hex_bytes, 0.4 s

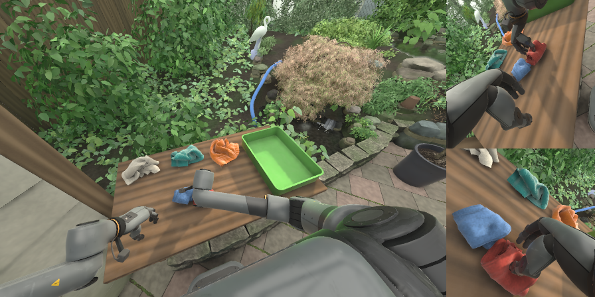R -105 701 356, 4 98 -19, -23 19 95, 41, tips 17 17 124, 26 74 125, 6 75 125, -15 75 121. L -288 620 163, -4 100 -8, -35 -9 -93, 44, tips 17 -16 123, 26 -77 125, 6 -77 125, -15 -77 121. Base. Camera 745, 0 73 68, 100 0 0

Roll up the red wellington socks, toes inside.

8008117DF5A28008058328047D18008058238018008248017FD812801800800800800800800890800800800800800800800800800800800800800800800
